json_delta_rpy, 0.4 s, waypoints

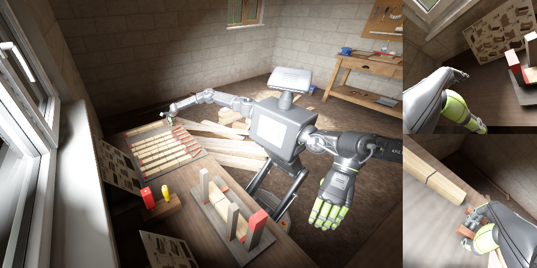R 305 -818 30, 0 1 -100, -9 -100 -1, 22, tips 15 28 124, 24 65 125, 7 65 126, -10 40 66, -21 39 60. L 385 381 361, 0 0 -100, -97 -26 0, 96, tips 15 12 123, 21 -106 124, 4 -106 125, -13 -107 122, -28 -104 102. Base. Camera 860 440 896, -46 -66 -59, -81 59 -3

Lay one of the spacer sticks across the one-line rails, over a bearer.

{"right": {"position": {"x": -0.2, "y": 0.0, "z": -0.5}, "grip": 0.00, "thumb": {"thumb_x": 0.1, "thumb_y": 3.4, "thumb_z": -0.9}, "index": {"index_x": 0.0, "index_y": -4.0, "index_z": 0.0}, "middle": {"middle_x": 0.0, "middle_y": -4.8, "middle_z": 0.1}, "ring": {"ring_x": -0.1, "ring_y": -0.6, "ring_z": -0.5}, "little": {"little_x": 0.4, "little_y": -0.8, "little_z": -0.6}}, "left": {"position": {"x": -0.1, "y": 0.0, "z": 0.0}}}
